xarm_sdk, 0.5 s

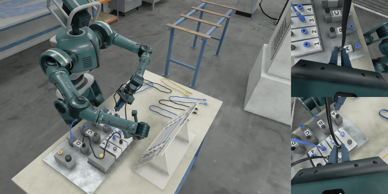R 488 -244 129, -54 41 -73, 59 81 2, 12. L 347 -114 117, -35 -50 -79, -83 56 1, 11. Base. Camera 821 -922 1038, -26 70 -66, 92 40 6
right.set_servo_cartesian([487.5, -243.6, 128.7, 178.6, -43.0, 144.7])
right.set_gripper_position(90)
left.set_servo_cartesian([347.4, -113.6, 117.4, 179.3, -37.5, -123.5])
left.set_gripper_position(87)
base.move(0.0, 0.0, 0.0)

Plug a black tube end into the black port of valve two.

right.set_servo_cartesian([483.4, -247.8, 106.6, 179.3, -42.9, 144.2])
right.set_gripper_position(0)
left.set_servo_cartesian([348.1, -115.8, 99.9, 179.4, -38.0, -123.5])
left.set_gripper_position(0)
